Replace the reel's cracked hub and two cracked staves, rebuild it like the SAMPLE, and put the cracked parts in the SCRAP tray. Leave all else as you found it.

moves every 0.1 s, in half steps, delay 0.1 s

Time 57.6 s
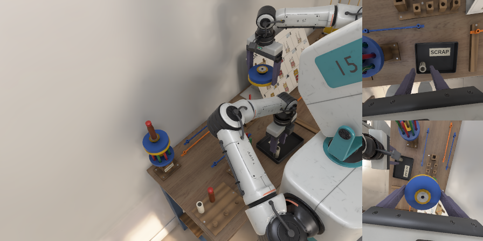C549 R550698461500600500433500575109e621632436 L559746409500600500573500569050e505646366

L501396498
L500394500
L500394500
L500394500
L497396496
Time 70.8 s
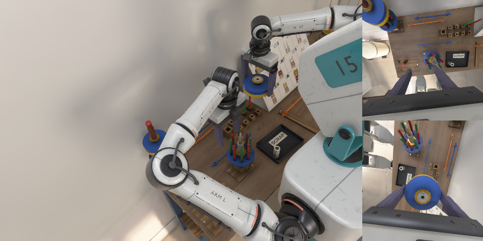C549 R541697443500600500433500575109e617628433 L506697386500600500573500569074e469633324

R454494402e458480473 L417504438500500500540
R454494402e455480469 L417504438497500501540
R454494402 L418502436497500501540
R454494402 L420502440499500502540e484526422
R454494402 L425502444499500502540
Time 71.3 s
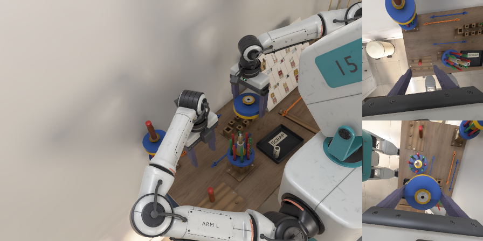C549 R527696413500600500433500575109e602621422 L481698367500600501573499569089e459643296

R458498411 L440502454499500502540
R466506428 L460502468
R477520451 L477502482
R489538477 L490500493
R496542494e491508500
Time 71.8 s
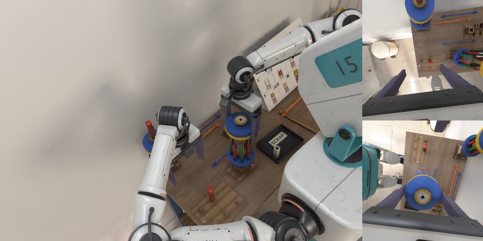C549 R520699397500600500433500575109e592621416 L471698359500600500573500569126e458647288

R500536500
R502526501
R502524501
R501518503
R500508500
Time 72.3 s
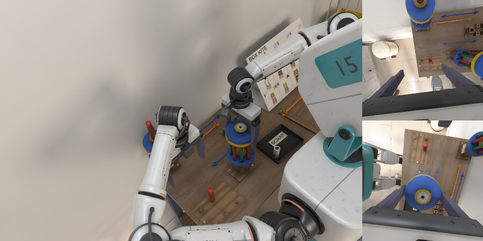C549 R520708397500600500433500575109e590623417 L471698360500600500573500569128e458647288

hold
hold
hold
R499502502
R499504502
R500506500
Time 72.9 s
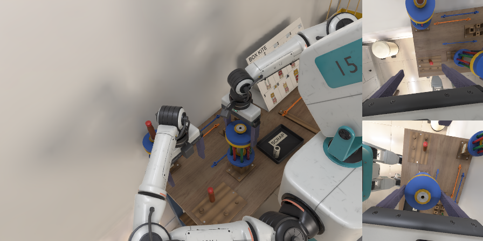C549 R519709397500600500433500575109e590623417 L471698360500600500573500569128e458647288

R500506500
R500506500
R500508500
R500510500
R500510500
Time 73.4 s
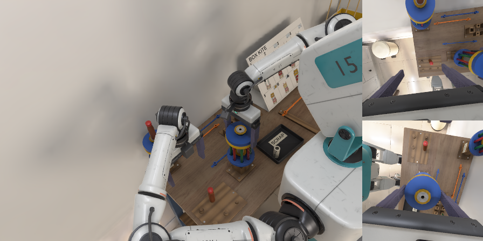C549 R519711397500600500433500575109e590624417 L471698360500600500573500569128e458647288

R500510500
R500510500
R500510500
R500508500
R500506500
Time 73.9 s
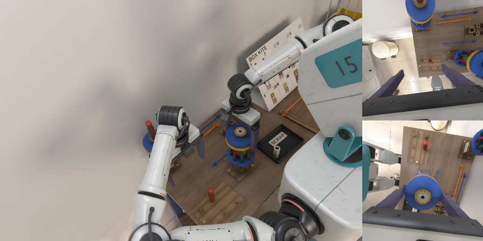C549 R519714397500600500433500575109e589625418 L471698360500600500573500569128e458647288

R502506501
R502506501
R500506500
R500508500
R500510500
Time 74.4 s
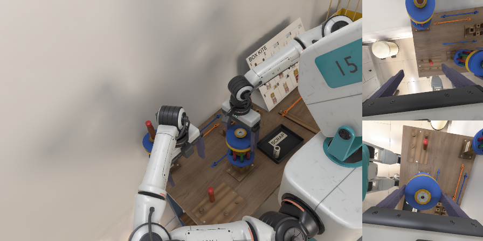C549 R520716397499600500433500575109e589626418 L471698360500600500573500569128e458647288

R500510500
R500510500
R500510500
R498510499
R501510498
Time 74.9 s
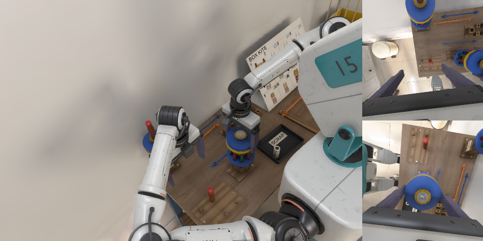C549 R519719397500600500433500575109e587627419 L471698360500600500573500569128e458647288

R500508500
hold
hold
hold
hold
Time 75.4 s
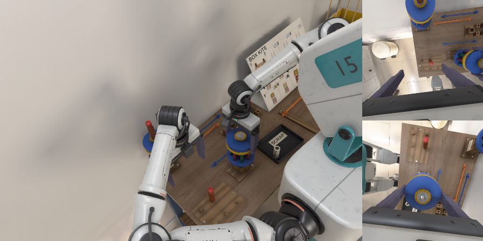C549 R519720397499600500433500575109e587628419 L471698360500600500573500569128e458647288

R500500500500500500519
hold
hold
hold
hold
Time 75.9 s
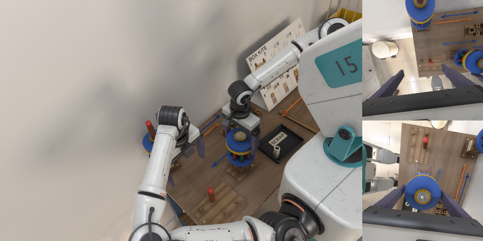C549 R519720397499600500433500575126e587628419 L471698360500600500573500569128e458647288

hold
R500494500
R500478500
R500458500e510480489
R500432500
R505414503 L505500504
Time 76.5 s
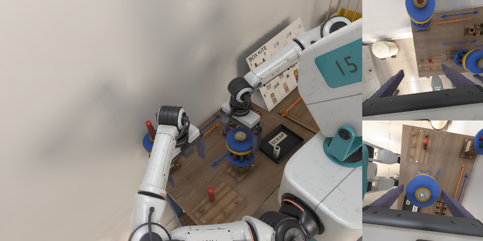C549 R519713397499600500433500575128e589624417 L471698360500600500573500569128e458647288

R519414516 L518500513
R535430533 L536498526
R557464552 L555498542
R573492564e577496533 L571498556e513464566
R579504571e582500533 L581498563e519460576
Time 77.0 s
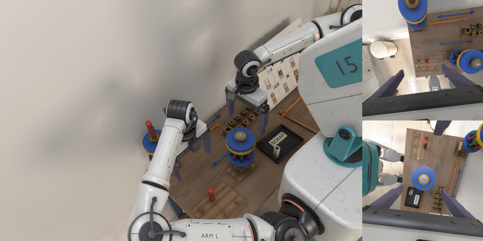C549 R527697403499600500433500575128e600620420 L478698365500600500573500569128e458644294

R580504569 L584498565e523464582
R580504569 L586500566501500498500e528470585
R579506571 L584500565e535474584
R579506571 L584498565e541476582
R578504569 L582498564
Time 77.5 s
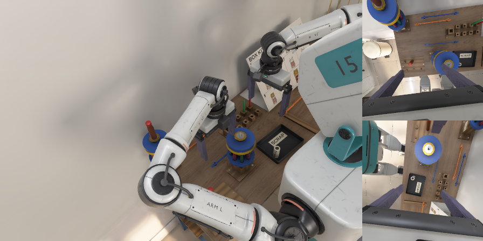C549 R549698423499600500433500575128e624623429 L501698383500600499573501569128e466635317

R573502564 L577506557
R564504555 L563520548
R544502541 L539544530
R525500526 L515560514
R511500510 L503560504
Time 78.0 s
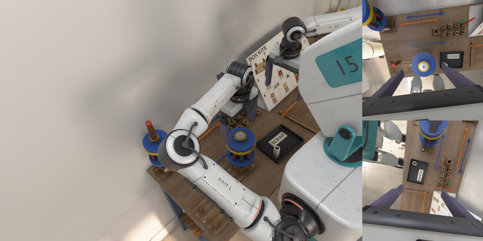C549 R567699439499600499433500575128e642630433 L519702396500600499573501569128e476633336

R504500502 L500550500
L498540499
L498528499
L500514500
hold
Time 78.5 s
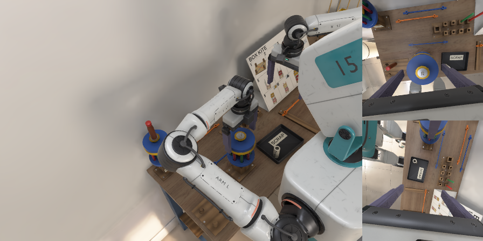C549 R568699440500600500433500575128e643631433 L520715397500600500573500569128e474638338

hold
hold
L498500499500500500460
L498500499500500500460
L500500500500500500460
hold
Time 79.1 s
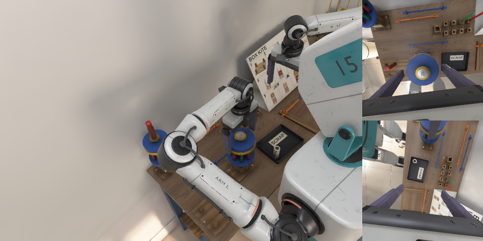C549 R568699440500600500433500575128e643631433 L520715397500600500573500569128e474638338

hold
L500500500500500500460
L501500498500500500490
L501500498500500500490
L500500500500500500490
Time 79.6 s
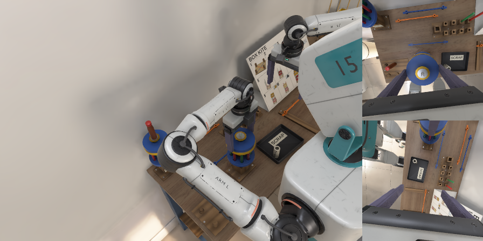C549 R568699440500600500433500575128e643631433 L520715397500600500573500569105e474638338

hold
hold
hold
hold
hold
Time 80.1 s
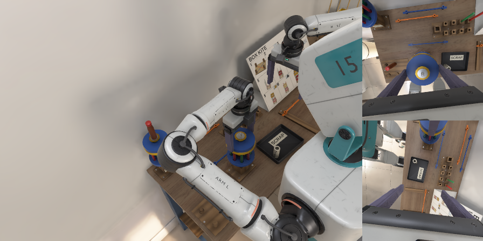C549 R568699440500600500433500575128e643631433 L520715397500600500573500569105e474638338

hold
L500492500
L500484500
L500476500
L500470500
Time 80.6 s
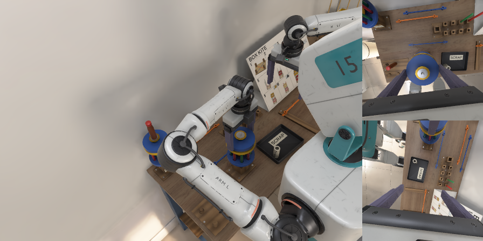C549 R568699440500600500433500575128e643631433 L520713397500600500573500569105e474637338

L500460500
R498500499500500500460e497492496 L498450499
R488500488500500500460 L494438495
R475500473500500500460 L482434487
R461498452500498500460 L457456468
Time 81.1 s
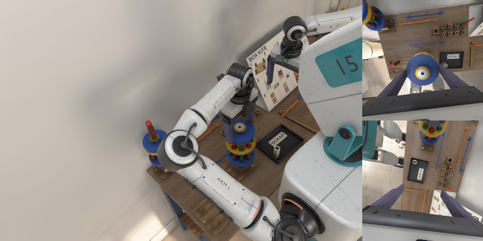C549 R567699438499600500433500575113e642629432 L519700396500600500573500569105e475633335

R446498436500498500460 L432484447e463502433
R436498425500498500460 L418500436e457512419
R433498421500498500460e428468479 L416504435e458520417
R433498421500500500460e425470475 L417506438
R433498421500500500460e424476473 L417504438
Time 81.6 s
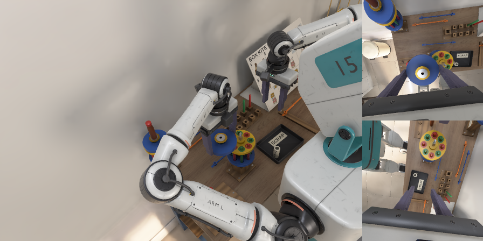C549 R549698418500600500432500574048e623621427 L497697379500600501573499569105e463636312

R434498420e423482470 L418504436
R433498421499498502500e425484466 L418504436
R433498421 L422504440
R436500425 L430504447
R449512440 L448502461
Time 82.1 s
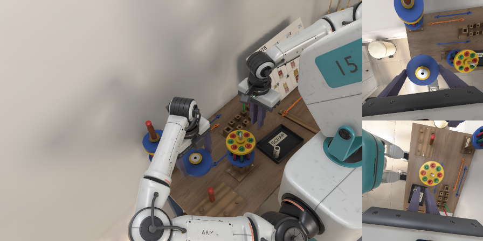C549 R533698398500600501432500573016e606618420 L477698364501600501573499569105e458644294

R464528456500498500500 L467500475
R480544477 L486500489
R492554494e483512503
R502550501e491510505
R502538501e495508506
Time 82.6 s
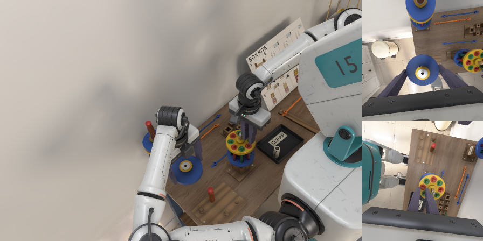C549 R526708390501600501431500573016e593620415 L471698359500600500573500569105e457648287

R500520500e498504504
hold
hold
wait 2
R500510500
R500518500497500501500
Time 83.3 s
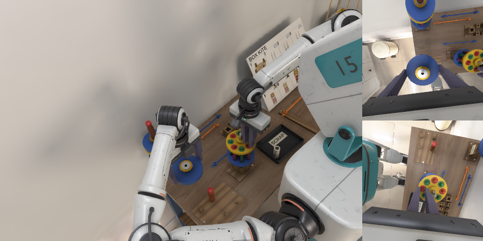C549 R526712390500600500431500573016e592621416 L471698360500600500573500569105e457648288

R500520500
R499516502
R500510500
hold
hold
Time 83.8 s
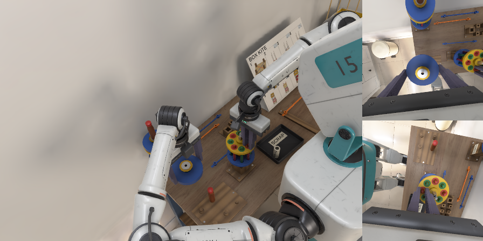C549 R526716390500600499431500572016e591623417 L471698360500600500573500569105e457648288

R500500500500500500484
hold
hold
hold
hold
hold
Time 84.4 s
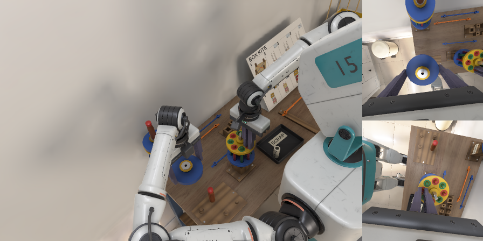C549 R526716390500600499431500572008e591623417 L471698360500600500573500569105e457648288

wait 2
R500490500
R500478500
R500470500
R500462500
R500446500
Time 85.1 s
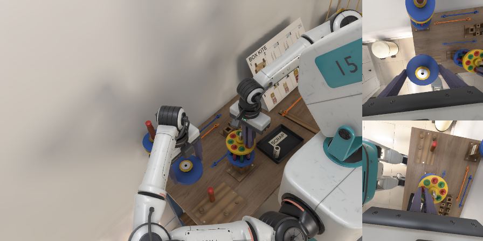C549 R526712390500600499431500572008e593622417 L471698360500600500573500569105e457648288

R500428500e518478486
R500418500e518476482
R502416501e517478484
R507422508499500502500
R517434519495502506500
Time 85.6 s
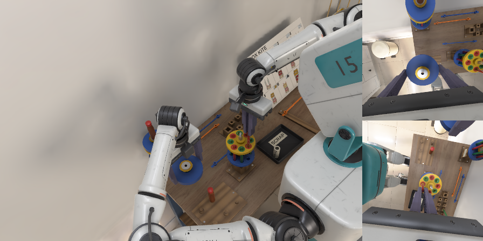C549 R526691390499600499431500572008e599615414 L471698360500600500573500569105e457648288

R537466542489504514500
R556498563483502521500
R564516571482502523500e625540571
R564522571482504523500e626554561
R559534566481504522500e620568551 L498500499
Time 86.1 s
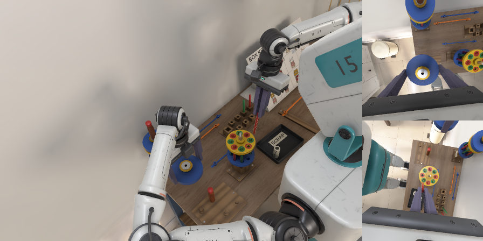C549 R537686403484598489433498574008e621620426 L471698360500600500573500569105e457648287

R555550562481504522500e612580543
R550560557483502521500e604586532
R549566555483502521500e597588520
R548566552483504521500
R548566552483504521500
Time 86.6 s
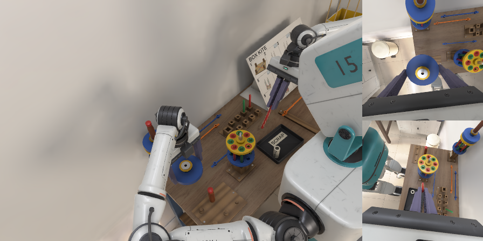C549 R552699419464589473435497576008e651642437 L471698360500600500573500569105e457648288

R546568551482502520500
R543570549481502522500
R536578540481504522500
R530586530480504524500
R521590521479502525500
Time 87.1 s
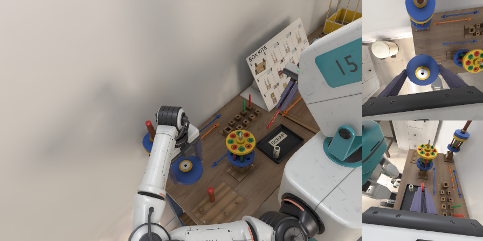C549 R564719432446573459438498579008e671664433 L471698360500600500573500569105e457648287

R517592515479502525500
R514588511480502524500
R511580510482502523500e481524515
R507560508488502516500
R506538505493502510500
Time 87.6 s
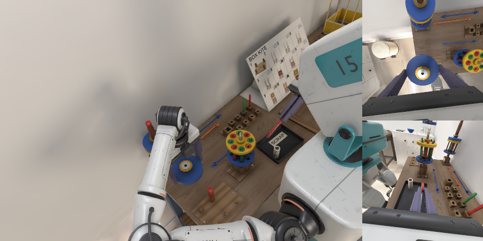C549 R569743436430549447440500580008e671675434 L471698360500600500573500569105e457648288

R504516502
R500504500499500502500
hold
hold
R501512498
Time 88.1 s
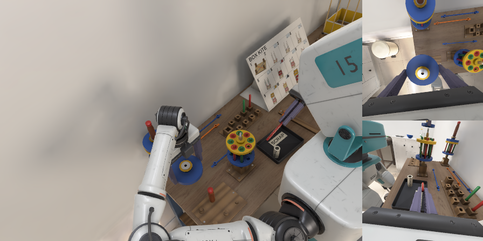C549 R569748437428544446441500580008e668677436 L471698360500600500573500569105e457648288

R501526498
R500532500
R500528500
R498522499
R500516500502498501517
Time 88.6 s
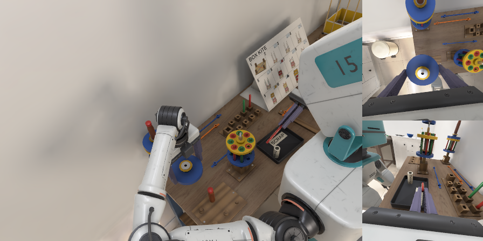C549 R570754437428543446440500580008e666679437 L471698360500600500573500569105e457648288

R500508500
R500502500500500500500
hold
hold
hold
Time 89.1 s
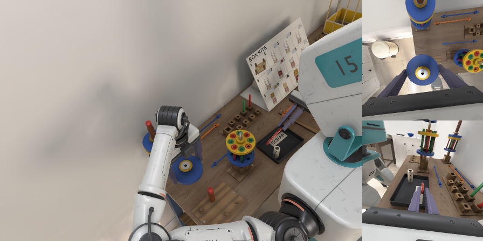C549 R569756437428543446440500580025e665680437 L471698360500600500573500569105e457648288

hold
hold
R500486500504500495500
R502468501510500489500
R504446502515498483500
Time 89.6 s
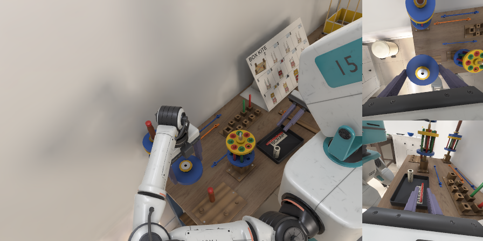C549 R569755437429545446440500580025e666679437 L471698360500600500573500569105e457648288

R503432504518498476500
R498428508522498473500
R494430517523498471500
R486438529523498471500
R478450541523498471500
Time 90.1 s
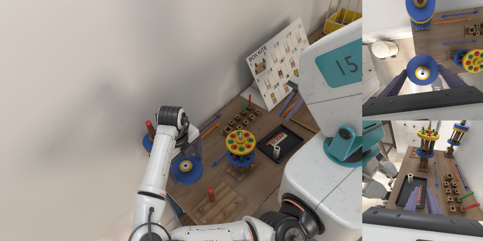C549 R569736440444571458439498579025e670668434 L471698360500600500573500569105e457648288

R467460551523498471500
R460470561523498471500
R454476569525496472500
R449480573525496472500
R449480573523498471500e383450517
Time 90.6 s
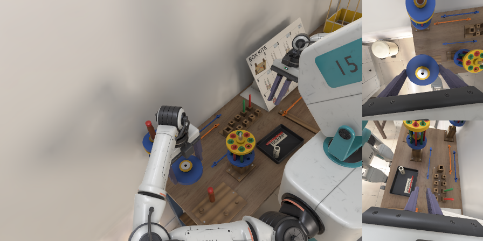C549 R560727454464589473436498577025e652657442 L471698360500600500573500569105e457648288

R451480574523498471500e379456506
R450482576525498472500e377468498
R452488572524498474500
R460512561520498476500
R470538548516498481500
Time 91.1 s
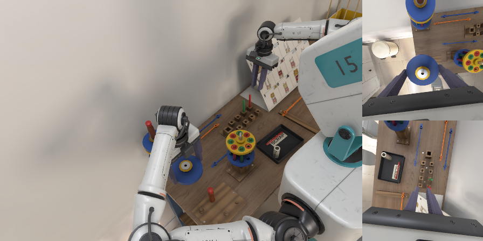C549 R546722474491599493434499575025e619648443 L471698360500600500573500569105e457647288

R483560530510498489500
R495570511
R501562503
R502542501
R500522500
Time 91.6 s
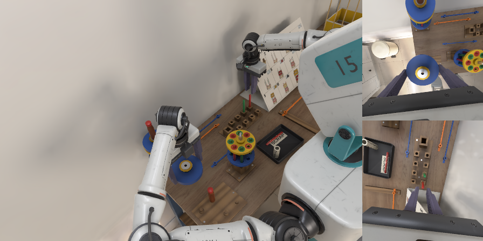C549 R542736480500600500433500574025e606655443 L471698360500600500573500569105e457648288

R500508500
hold
hold
R500508500
R498518499
